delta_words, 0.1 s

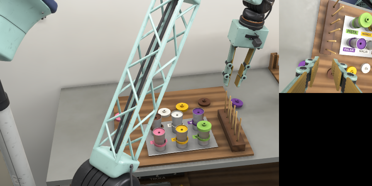R 313 860 1296, -21 98 -3, -97 -22 -11, 36. Base. Camera 1047, -4 57 82, 100 7 0

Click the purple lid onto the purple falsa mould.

R right 26 down 39 away 34 tipaway 1 tipleft 1 B500500500
